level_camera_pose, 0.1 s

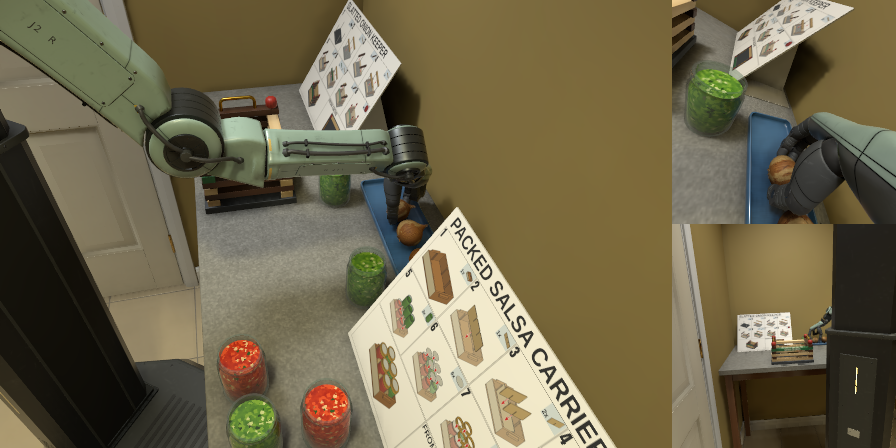R 146 678 781, 0 100 0, 35 0 94, 43, tips 20 25 148, 30 86 150, 8 87 150, -14 49 73. Base. Camera 711, 1 68 73, 100 -2 0
R536669445500600500535500594043t500500500i500500500m500500500r500500500 B500500500

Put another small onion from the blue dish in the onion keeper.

R536669445500600500535500594028t501514497i500492499m500493498r500501497
